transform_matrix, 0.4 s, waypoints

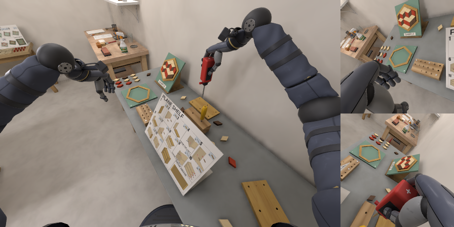R 657 -179 398, -1 6 -100, 87 49 3, 33, tips 27 28 123, 20 78 126, 3 75 125, -12 63 120, -28 71 109. L 550 267 342, 0 0 -100, -100 10 0, 42, tips 15 -18 124, 21 -75 125, 4 -75 125, -13 -75 122, -28 -77 109. Base. Head 0 47. Camera 130 1 672, 68 0 -73, 0 -100 0
right matrix: -0.495 0.869 -0.005 0.657 0.867 0.494 0.061 -0.179 0.056 0.026 -0.998 0.398; gripper: 0.033; thumb: 0.027 0.028 0.123; index: 0.020 0.078 0.126; middle: 0.003 0.075 0.125; ring: -0.012 0.063 0.120; little: -0.028 0.071 0.109
left matrix: -0.097 -0.995 0.001 0.550 -0.995 0.097 -0.002 0.267 0.002 -0.001 -1.000 0.342; gripper: 0.042; thumb: 0.015 -0.018 0.124; index: 0.021 -0.075 0.125; middle: 0.004 -0.075 0.125; ring: -0.013 -0.075 0.122; little: -0.028 -0.077 0.109
base: 0.000 0.000 0.000
head: 0.000 0.821

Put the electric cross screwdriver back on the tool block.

right matrix: -0.710 0.704 -0.031 0.690 0.698 0.709 0.106 -0.162 0.097 0.053 -0.994 0.255; gripper: 0.018; thumb: 0.026 0.075 0.095; index: 0.020 0.041 0.114; middle: 0.004 0.062 0.121; ring: -0.012 0.064 0.120
left matrix: -0.097 -0.995 0.001 0.550 -0.995 0.097 -0.001 0.267 0.001 -0.001 -1.000 0.343
base: 0.000 0.000 0.001
